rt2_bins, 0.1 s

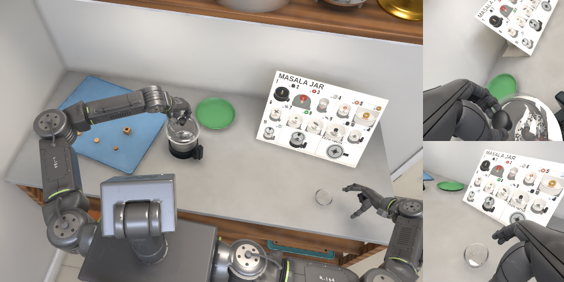R 384 -565 124, -9 49 -87, 99 17 0, 81, tips 13 -9 103, 20 88 105, 5 88 105, -8 34 55, -18 33 50. L 565 60 185, 1 0 -100, -82 57 0, 23, tips 12 -20 105, 21 -57 106, 5 -55 104, -8 -36 47, -18 -35 43. Base. Camera -95 -127 1082, 55 6 -83, 18 -98 5

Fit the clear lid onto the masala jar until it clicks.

0 128 128 128 128 128 128 0 128 128 128 128 128 128 128 128 128 128 128 128 128 128 128 129 128 124 126 129 128 230 128 128 128 128 128 128 128 128 128 128 128 128 128 128 128 128 128 128
